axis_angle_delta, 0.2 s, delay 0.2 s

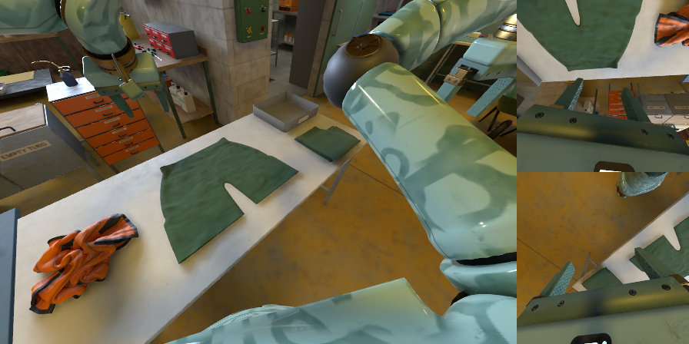R 355 -475 469, 0 0 -100, 0 100 0, 110. L 562 165 441, 38 9 -92, -17 99 2, 70. Base. Head -12 48. Camera 119 -17 649, 65 -14 -74, -21 -98 0

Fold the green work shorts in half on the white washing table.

right position: 0.0 0.0 0.0
left position: 5.9 7.0 -3.9; rotation: 0.12 -0.93 0.35 10.1; gripper: 5.8
base: 0.0 0.0 0.0
